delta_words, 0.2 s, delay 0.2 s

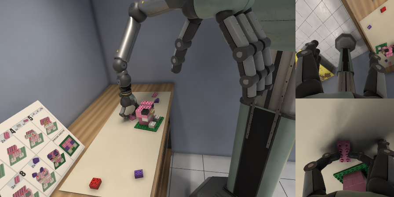R -160 540 823, 0 100 1, 76 -1 65, 17, tips 0 -20 129, 23 86 141, 0 15 131, -23 87 141. L 91 103 263, 0 100 0, -61 0 79, 126, tips 0 76 145, 23 -74 147, 0 -74 147, -23 -74 147. Base. Camera 555, -5 46 88, 99 11 0

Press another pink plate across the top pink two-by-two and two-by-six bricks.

R left 1 up 32 near 1 tipaway 0 close 15t500506497i500495502m500491496r500495502 L right 0 tipaway 0 B500500500
